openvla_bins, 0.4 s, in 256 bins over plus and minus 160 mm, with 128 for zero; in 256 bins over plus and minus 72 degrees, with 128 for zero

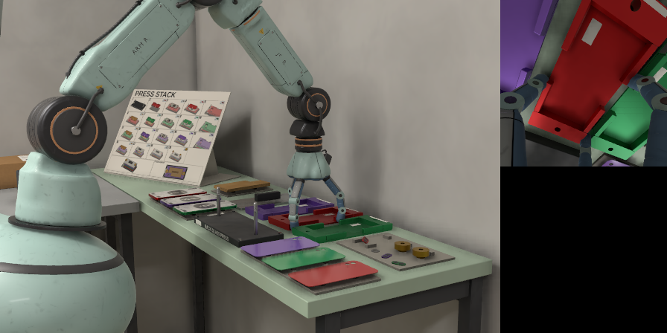R 130 112 1406, 2 98 18, 47 16 -87, 117, tips 0 -61 150, 58 37 146, -59 38 146. Base. Camera 374, -2 -98 -17

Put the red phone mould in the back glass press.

127 102 124 128 128 128 182 128 128 128 124 119 128 133 118 128 128 128 128
